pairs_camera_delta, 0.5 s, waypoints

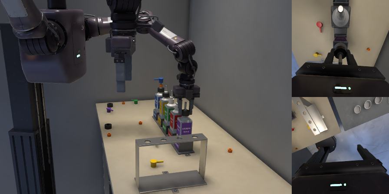R -56 -42 760, -1 95 30, -8 30 -95, 110. L 178 68 1299, -1 96 29, 99 -4 15, 37. Base. Camera 634, 1 -96 -29

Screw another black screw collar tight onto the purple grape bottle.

R: position x=+0 y=-1 z=+1 rotation rx=-0.1 ry=+0.0 rz=+0.0 | L: rotation rx=-0.5 ry=+57.8 rz=+17.9 grip=-9 | base forward=+0 left=+1 turn_left=+0.0
